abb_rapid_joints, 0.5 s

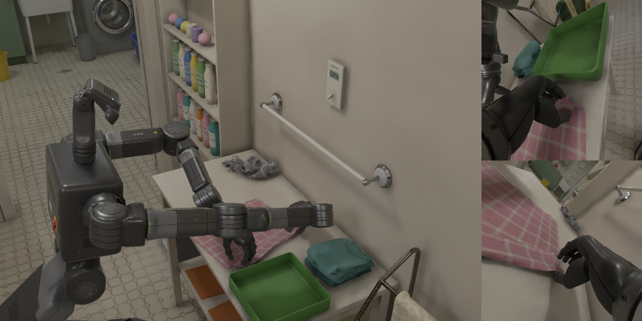R joints 89 10 -116 8 -6 78 72, 686 -137 766, 14 31 -94, 0 95 31, 29, tips 15 25 125, 21 69 126, 4 69 125, -12 70 122, -28 72 109. L joints 97 -3 -103 92 55 -55 59, 431 -198 768, 0 1 -100, -65 76 1, 30, tips 15 -24 125, 21 -69 125, 4 -69 125, -13 -70 122, -28 -71 109. Torso joints 182. Base. Camera -72 -1310 1841, 37 78 -50, 90 -44 -2
T_ROB_R: MoveAbsJ [89.1,10.2,-116.4,8.3,-6.0,78.0,71.5], vmax, fine, tool0;
T_ROB_R: g_MoveTo 29.4;
T_ROB_R: Set_thumb [14.6,24.7,124.5];
T_ROB_R: Set_index [21.3,68.8,125.6];
T_ROB_R: Set_middle [4.1,69.4,125.4];
T_ROB_R: Set_ring [-12.5,69.6,121.6];
T_ROB_R: Set_little [-27.8,71.5,108.9];
T_ROB_L: MoveAbsJ [96.8,-3.0,-103.1,92.0,54.8,-54.6,59.5], vmax, fine, tool0;
T_ROB_L: g_MoveTo 29.9;
T_ROB_L: Set_thumb [15.2,-24.4,124.6];
T_ROB_L: Set_index [20.8,-69.5,125.5];
T_ROB_L: Set_middle [4.1,-69.1,125.1];
T_ROB_L: Set_ring [-12.6,-69.8,121.8];
T_ROB_L: Set_little [-28.0,-71.3,109.2];
Set_torso [182.0];
Set_base [0.0,0.0,0.0];

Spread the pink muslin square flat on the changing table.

T_ROB_R: MoveAbsJ [100.4,18.6,-123.6,32.7,-8.5,64.9,81.4], vmax, fine, tool0;
T_ROB_R: g_MoveTo 37.2;
T_ROB_R: Set_thumb [15.4,20.9,124.5];
T_ROB_R: Set_index [21.4,72.2,125.6];
T_ROB_R: Set_middle [4.1,72.8,125.4];
T_ROB_R: Set_ring [-12.5,72.8,121.6];
T_ROB_R: Set_little [-27.8,74.6,108.9];
T_ROB_L: MoveAbsJ [96.9,-1.4,-97.6,93.6,56.9,-58.4,55.7], vmax, fine, tool0;
T_ROB_L: g_MoveTo 37.3;
T_ROB_L: Set_thumb [15.1,-21.1,124.6];
T_ROB_L: Set_index [20.8,-72.9,125.5];
T_ROB_L: Set_middle [4.1,-72.2,125.1];
T_ROB_L: Set_ring [-12.7,-74.0,121.8];
T_ROB_L: Set_little [-27.0,-75.3,109.2];
Set_base [0.1,0.2,0.0];
